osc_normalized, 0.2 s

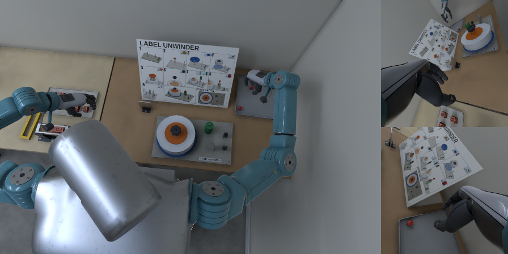R 553 -400 143, -1 1 -100, 77 64 0, 21, tips 15 22 124, 15 72 125, 7 43 74. L 356 257 203, 0 1 -100, -67 75 0, 43, tips 15 -18 124, 21 -76 126, 4 -75 126. Base. Camera 34 -185 1077, 32 3 -95, 10 -100 0

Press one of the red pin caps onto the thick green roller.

[0.222, -0.117, -0.140, 0.006, -0.003, -0.218, 0.56, 0.000, 0.000, 0.000, 0.000, 0.000, 0.000, 0.000, 0.000, 0.000, 0.000, 0.000, 0.000, 0.000, 0.000, 0.000, 0.12, 0.000, 0.000, 0.000, 0.000, 0.000, 0.000, 0.000, 0.000, 0.000, 0.000, 0.000, 0.000]
